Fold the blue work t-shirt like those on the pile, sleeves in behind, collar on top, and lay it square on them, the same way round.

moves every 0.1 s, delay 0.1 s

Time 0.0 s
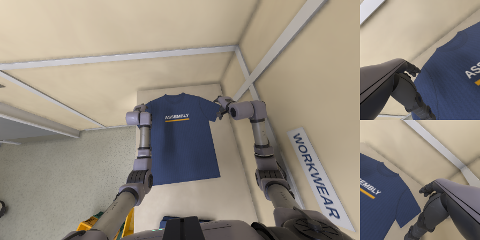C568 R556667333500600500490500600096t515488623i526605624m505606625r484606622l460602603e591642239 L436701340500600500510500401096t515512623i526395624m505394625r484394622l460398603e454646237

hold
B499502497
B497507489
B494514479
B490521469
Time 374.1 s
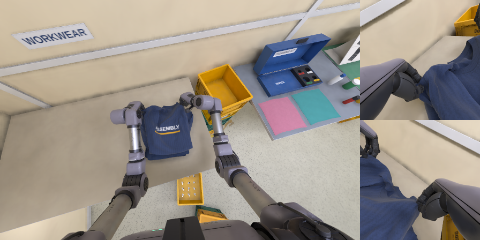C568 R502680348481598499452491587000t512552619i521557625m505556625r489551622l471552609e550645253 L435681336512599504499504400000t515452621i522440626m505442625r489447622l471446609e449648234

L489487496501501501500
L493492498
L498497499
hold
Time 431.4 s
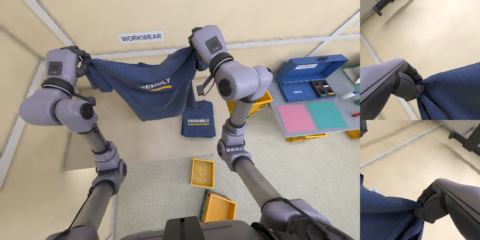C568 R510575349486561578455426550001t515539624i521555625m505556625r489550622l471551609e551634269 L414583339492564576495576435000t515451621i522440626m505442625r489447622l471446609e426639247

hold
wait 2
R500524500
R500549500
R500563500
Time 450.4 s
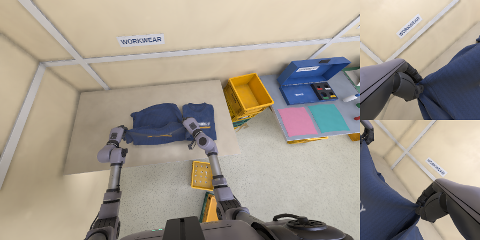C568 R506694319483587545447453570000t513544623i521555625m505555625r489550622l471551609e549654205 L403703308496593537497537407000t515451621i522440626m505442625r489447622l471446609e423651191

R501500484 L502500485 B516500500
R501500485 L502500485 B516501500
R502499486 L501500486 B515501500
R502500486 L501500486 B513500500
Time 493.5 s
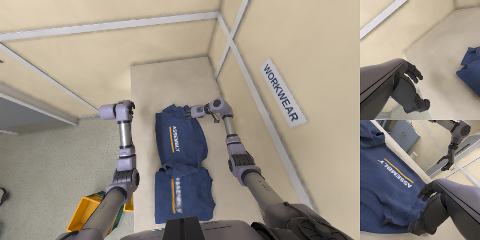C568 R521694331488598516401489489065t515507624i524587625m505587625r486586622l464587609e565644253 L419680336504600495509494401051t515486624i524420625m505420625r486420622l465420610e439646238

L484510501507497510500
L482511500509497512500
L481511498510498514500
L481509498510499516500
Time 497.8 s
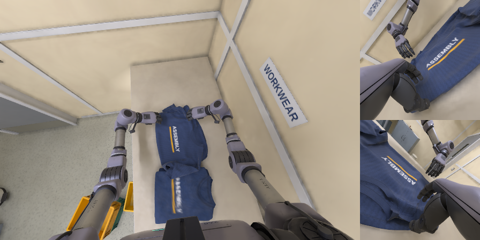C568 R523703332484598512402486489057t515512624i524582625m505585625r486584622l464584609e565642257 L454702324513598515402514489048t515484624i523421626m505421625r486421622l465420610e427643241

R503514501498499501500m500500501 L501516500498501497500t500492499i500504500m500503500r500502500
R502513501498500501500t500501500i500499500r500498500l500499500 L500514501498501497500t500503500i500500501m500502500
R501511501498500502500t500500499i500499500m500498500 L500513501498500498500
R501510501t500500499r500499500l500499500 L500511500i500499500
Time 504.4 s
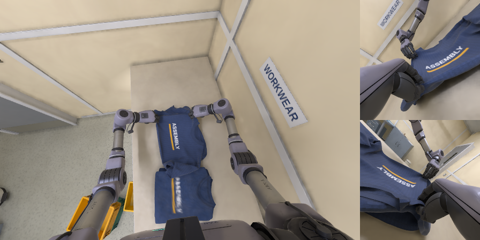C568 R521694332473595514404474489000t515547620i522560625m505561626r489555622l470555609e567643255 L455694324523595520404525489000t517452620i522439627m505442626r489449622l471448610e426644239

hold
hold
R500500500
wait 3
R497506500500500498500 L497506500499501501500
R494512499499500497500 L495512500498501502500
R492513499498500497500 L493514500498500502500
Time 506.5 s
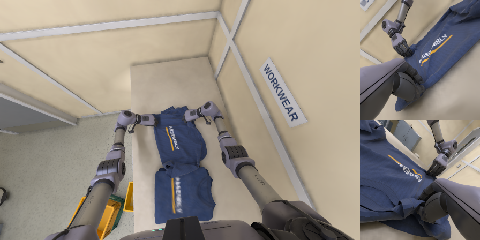C568 R513711331489599506401490489000t515546621i522560626m505561626r489554622l470555609e557640262 L448712323510599508401511489000t517453621i522439627m505441626r489448622l471447610e425639248

Rt502507498i499490497m500493498 Lt498512504l499495500
Rt501504499i499492498m500495498 L500500500t498511503r500497500l499497500
Rt501503499i500494498 Lt499508502i500500499m500499500r500498500l499498500
R501500500t501500500i500497499m500499499r500501500l500501500 Lt500505500i500497500m500497500r500497500l499496500
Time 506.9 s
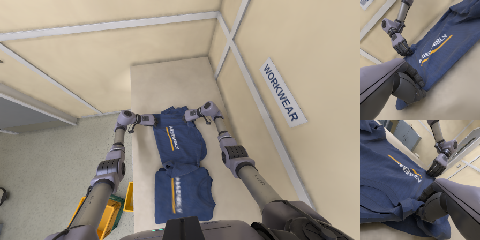C568 R513711331489599506401490489000t515544622i521558626m505558625r489553622l470555609e557640262 L448712323510599508401510489007t515465625i521443625m505442625r488442622l470442610e425639248

Rt500494501i500500499m500501500r500505500l499505500 Lt500501500
Rt500491502i500503500m500503501r499507500l499505500
Rt500491501l499506500 L499500500
Rm500502500
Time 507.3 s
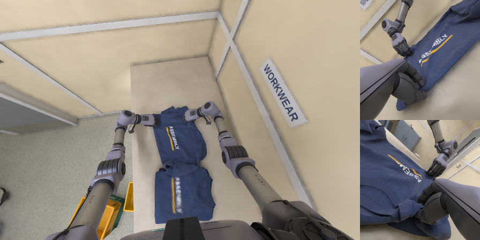C568 R513711331489599506401490489010t515535624i522560625m505560626r488560622l469560609e557640262 L448712323510599508401511489013t515467625i522440625m505440625r488439622l469438610e425639248

Lt500501499i500499500m500499500r500499500l500499500
R501499500t500496500i500503500m500503500r500504500l499504500 L500499500t500503499i500497500m500497500r500497500l499497500
Rt500498500i500502500m500502500r500503500l500502500 Lt500501500i500499500m500499500r500499500l500499500
Rt500495500i500505500m500505500r500505500l499504500 Lt500503500i500496500m500496500r500496500l499497500
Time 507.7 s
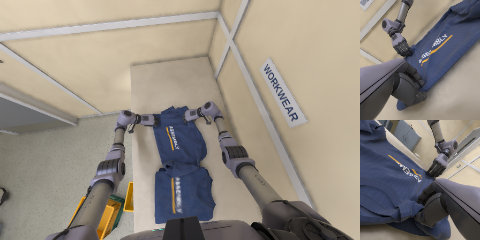C568 R513711331489599506401490489017t515531624i522562625m505563625r488563622l468564609e557640262 L448712323510599508401511489016t515469624i522438625m505438625r488437622l468436610e425639248

R501499501t500498500i500502500m500502500r500502500l500501500 L500499500i500498500m500498500r500497500l500498500
Rt500496500i500505500m500504500r500504500l499504500 Lt500505500i501494500m500495500r499494500l499495500
R501499500t500498500i500502500m500502500r500502500l500502500 L500499500t500502500i500498500m500499500r500499500l500499500
R501498500t500495500i500505500m500505500r500505500l499505500 Lt500504500i500496500m500496500r500497500l499497500
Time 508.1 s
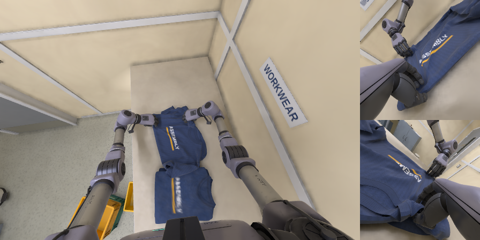C568 R514711331489599506401490489024t515528624i522566625m505566625r487567622l468567609e557640262 L448711323510599508401511489024t515472624i522434625m505434625r487433622l468432610e425639248

R501498500t500498500i500501500m500502500r500502500l500502500 L499498500t500502500i500499500m500498500r500499500l500499500
R501498501t500496500i500504500m500504500r500504500l499504500 L500497500t500505500i500496500m500495500r500495500l499495500
R501498500499500500500t500498500i500502500m500502500r500502500l500502500 L500497500t500502500i500499500m500498500r500498500l500498500
R501497500t500495500i500505500m500505500r500505500l499505500 L500497500t500504500i500496500m500496500r500496500l499496500
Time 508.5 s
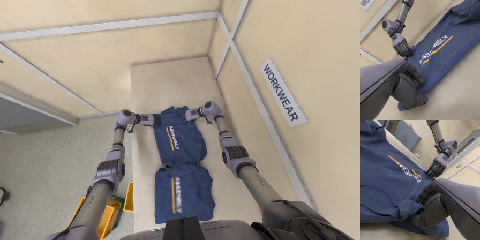C568 R514710331489599506401490489032t515523624i523571625m505571625r487571622l467571610e558640262 L447710323510599508401511489031t515476624i523430625m505430625r487429622l467429610e425639247

R501496500t500498500i500501500m500501500r500501500l500502500 L500497500t500502500i500498500m500499500r500499500l500499500
R501497500t500496500i500504500m500504500r500504500l499504500 L500497500t501505500i500495500m500496500r500496500l499496500
R501498500t500498500i500502500m500501500r500501499l500501500 L500498500t501502500i500499500m500499500r500499500l500499500
R500498501t500495500i500505500m500505500r500505499l499504500 L500498500t500504500i500496500m500496500r500496500l499496500
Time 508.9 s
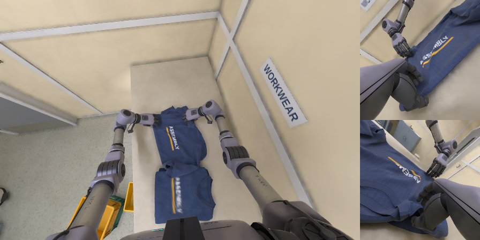C568 R515709331489599505401490489040t515520624i523574625m505574625r487575622l466575610e558640261 L447709323510599508401511489039t515480624i523426625m505426625r487426622l466426610e425639247

Rt500493500i501507500m500507500r499507500l499506500 Lt500506500i501494500m500493500r499493500l499494500
R500499500t500490500i501509500m500509500r499509500l499506500 Lt500509500i501491500m500491500r499490500l498492500
Rl499505500 Lm500493500l499493500
Rl499504500
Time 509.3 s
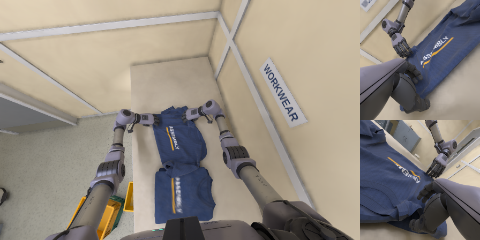C568 R515708331489599505401490489058t515510624i524583625m505583625r486583621l465582610e558640261 L447709323510599508401511489055t515488624i524418625m505418625r486417622l464417610e425639247

hold
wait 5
R500502500500500499500t500502500i500498500m500499500r500499500l500498500 L500502500t500498500i500501500r500503500l500502500
R500504501t500504500m500498500r500498500l500499500 L500504500500500501500t500491499i500505500m500502499r501506500l501505500
R500504501t500505500m500499500r500497500l501497500 L500504501499500501500t500498500i500502500m500502500r500501500l500499500
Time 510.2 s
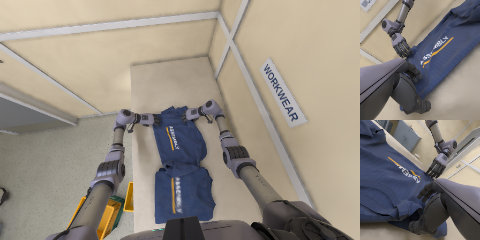C568 R515709331490599505401490489059t515510624i524583625m505584625r486584621l464583610e558640262 L447710323510599508401510489056t515488624i524418625m505417625r486418622l464417610e425639247

R500504501499500499500t501515499i500494499m500496499r500496500l501497500 L500504501499500501500t500497500i500504500m500505500r500502500l500501500
R500505500t500502500i500497500m500497500r500498500l500499500 L500505501t500497500i500505500m500505500r500504500l501503499
R500506500t500509500i500494500m500496500r500498500l500499500 L500506500t500497500m500505500l501503499
R500507500t500495501i500500501m500499501 L501506500t500494500m500502500r501506500l501503500
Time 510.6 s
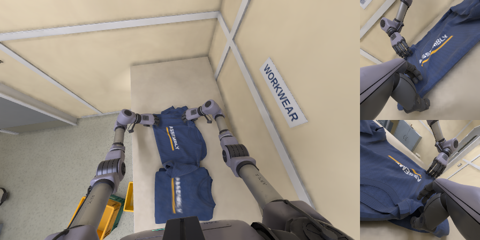C568 R515711331491599504401491489045t515520624i523579625m505580625r486580621l465581610e558639263 L447711323508599507401509489047t515484624i523422625m505421625r486421622l465420610e425638248

R500507501i500501500 L501506500499500500500t501481497i499509499m500505499r500505500l501505500
R500507500t500494500 L500507500t500500501i500500501m500501500r500500499l501503500
R500508500 L500506500t500506501i500498501
L500504500r500498500
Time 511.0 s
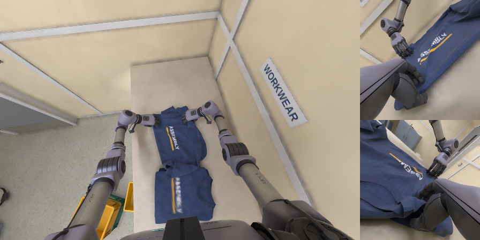C568 R515714331491599504401491489049t515515625i523579625m505579626r486580621l465580610e557638265 L448714323508599506401509489029t516472623i523429625m505426625r487427622l466425609e425637250

Lt499507501i500497500
L499503498t498508500
Rt498499500 Lt498509500
Lt497510501
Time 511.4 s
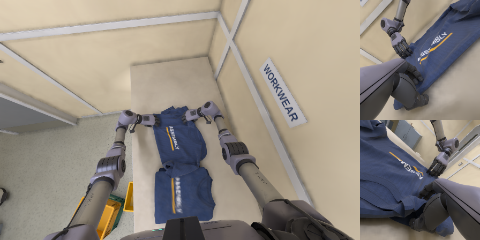C568 R515714332491599505401492489049t516515624i523579625m505579626r486580621l465580610e557637265 L448715324508599506401509489036t517476624i523425626m505425625r487425622l466424609e425637251

R500503498t498498500 Lt498510501
R500503498500500500500t498500500i500499500m500498499r500499500 L499503498500500501500t498506501i500501499m500501500r500501500l500501500
R499504498500499497500t499505500i500497500r500496500l501497500 L500504498500500503500t499501501i500502500r500503500l501504500
R498504498500499495500t500514499i499493500m500496499r501494500l501494500 L501504499499500505500t500493499i500506499m500502499r500505500l501506500
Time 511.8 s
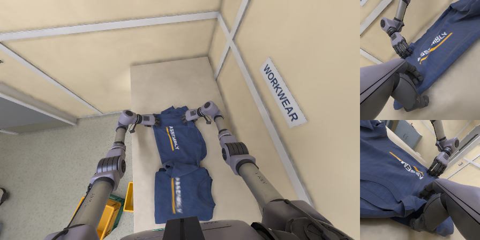C568 R515714332492600505401493489048t516516624i523579625m505578625r486579621l465580610e556638265 L448715324507600506401508489038t516478624i523425625m505425625r487426622l466425609e426637250

R497504498500500497500t501529494i499485498m500492499l501494500 L501504499499500504500t501480495i499512498m500505499
R498504498t504542485i498477495m500487497r500496500l501495500 L501504499t502472491i499517496m500508498r500504500
R500504499t504533486i498477494m500487497r501494500l501494500 L500504499t503470488i498521495m500510498r500503500l500502500
R500503499t501513495i499484496m500490498r501492500l502492500 Lt503478490i498519495m500510498r500505500l501504500
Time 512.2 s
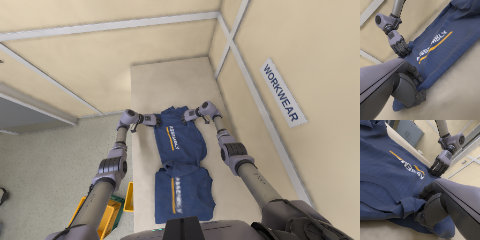C568 R513715331495600505401496489003t517549616i522565623m505569623r487573621l467573610e555638265 L449715324504600505401504489007t517456618i522436623m505432623r487431622l467430609e427638250

R500503498t500500501i499490498m500493499r501492500l502492500 L499503498t501488495r501506500l501506500
R500503498t500496503i499493499m500494500 L500503498t501492498i499512497r501506500l501506500
R499503498t499494503i500496499m500497500r500497500l500499500 L501503499t500496500i499510498m500504500r500505500l501505500
Rt498483506i500505501m500502501r500501500l499502500 Lt500498500i499509498r500504500
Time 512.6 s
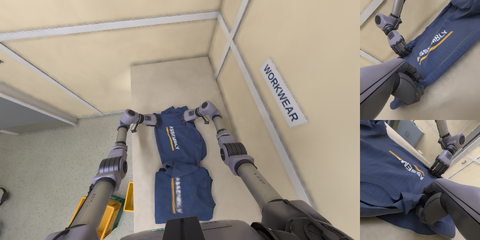C568 R513715331495600505401496489003t517546618i522563624m505565624r488565622l468565610e555638265 L449715324504600505401504489001t517453618i522438624m505436623r488436622l468436609e427638250

R500503498t498483505i500504502m500502501 L502504499t500499500i499508498r500504500l501503500
R499503498t499489504i500505503r500499500l500499500 Lm500503500
R498503498500500500500t500497501i500501502m500498501 L501504499500500500500t501492497i499509497m500504499
R498504498500500501500t501512497i500499500m500499500r500496500l501497500 L501503499t501488495i499510497m500504499l500501500
